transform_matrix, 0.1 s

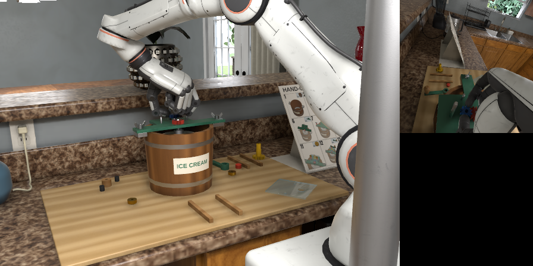R 690 99 205, 26 -11 -96, -46 -89 -3, 10, tips 25 43 154, 25 86 156, 9 64 89, -14 60 79, -31 59 72. Base. Camera -346 516 430, 88 -42 -24, -44 -90 -3
matrix: 0.848 -0.459 0.264 0.690 -0.447 -0.888 -0.109 0.099 0.285 -0.026 -0.958 0.205; gripper: 0.010; thumb: 0.025 0.043 0.154; index: 0.025 0.086 0.156; middle: 0.009 0.064 0.089; ring: -0.014 0.060 0.079; little: -0.031 0.059 0.072
base: 0.000 0.000 0.000

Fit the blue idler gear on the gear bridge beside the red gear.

matrix: 0.848 -0.459 0.263 0.690 -0.447 -0.888 -0.108 0.100 0.284 -0.026 -0.959 0.200; gripper: 0.000; thumb: 0.025 0.050 0.152; index: 0.026 0.080 0.154; ring: -0.014 0.061 0.079; little: -0.030 0.059 0.072
